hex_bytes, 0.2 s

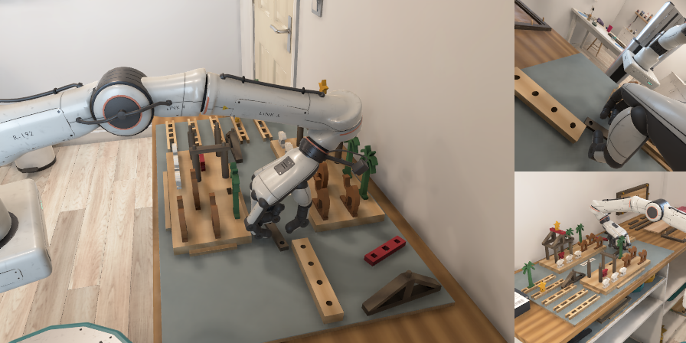R 40 601 672, -2 100 -1, -94 -2 -35, 16, tips 24 40 154, 24 93 156, 9 62 105, -14 57 94, -30 55 84. Base. Camera 630, -1 54 84, 100 1 0

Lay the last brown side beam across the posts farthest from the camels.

7FE7F98338167E07FFE25800800800800800800800800800800800800800800800800800800
